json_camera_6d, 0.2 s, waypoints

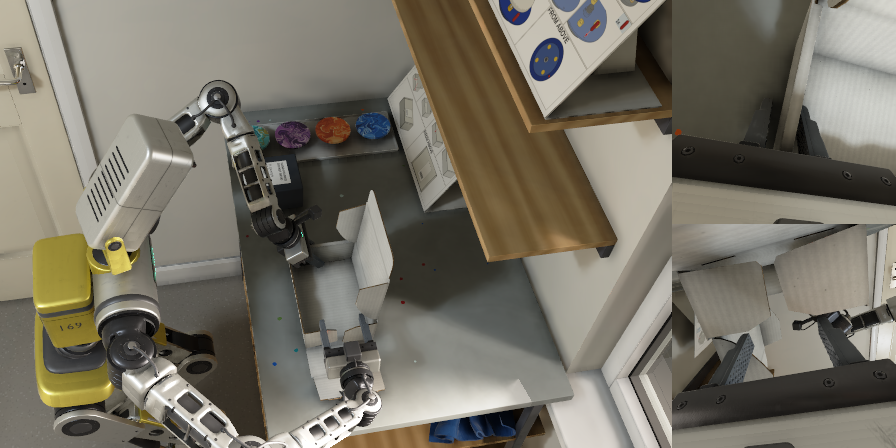R 14 216 1793, -20 -74 65, -98 14 -15, 76. L -46 79 1980, 50 41 77, 22 80 -57, 28. Base. Camera 2433, 4 -61 -79
{"right": {"position": [0.014, 0.216, 1.793], "rotation": [-0.023, 0.664, 0.747, -0.979, 0.136, -0.151], "gripper": 0.076}, "left": {"position": [-0.046, 0.079, 1.980], "rotation": [0.840, -0.448, -0.306, 0.217, 0.795, -0.566], "gripper": 0.028}, "base": [0.000, 0.000, 0.000]}

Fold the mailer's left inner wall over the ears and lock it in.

{"right": {"position": [0.015, 0.217, 1.794], "rotation": [-0.026, 0.664, 0.747, -0.979, 0.134, -0.153], "gripper": 0.076}, "left": {"position": [-0.041, 0.077, 1.973], "rotation": [0.823, -0.460, -0.334, 0.204, 0.788, -0.581], "gripper": 0.028}, "base": [0.000, 0.000, 0.000]}
